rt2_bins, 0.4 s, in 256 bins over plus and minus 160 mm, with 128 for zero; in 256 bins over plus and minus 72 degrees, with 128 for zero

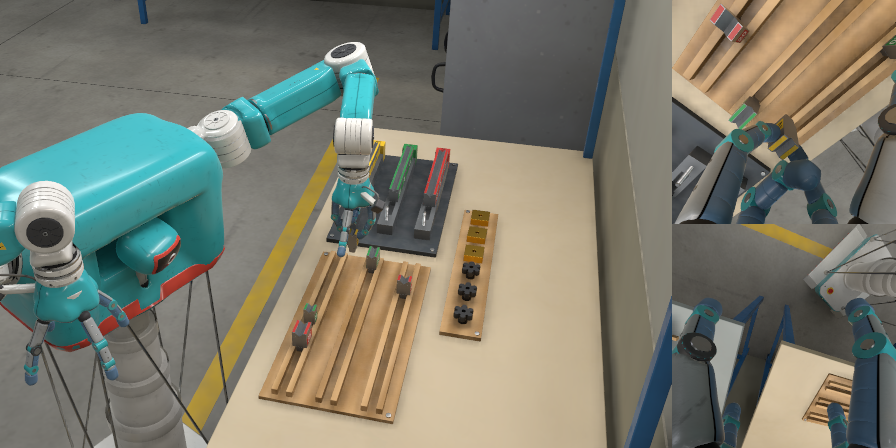R 375 -294 1144, 0 0 -100, 0 100 0, 126, tips 0 -73 123, 72 0 123, 0 72 123, -72 0 123. L 353 332 991, 1 -1 -100, 44 -90 1, 72, tips 0 102 102, 14 0 125, 0 17 79, -13 0 125. Base. Camera 1140 -657 1871, -53 63 -56, 77 64 0

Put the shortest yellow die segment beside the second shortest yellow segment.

0 128 128 128 128 128 128 0 128 128 128 128 128 128 128 128 128 128 128 128 84 183 128 128 128 128 110 128 128 128 128 128 128 128 128 128 128 128 128 128 128 128
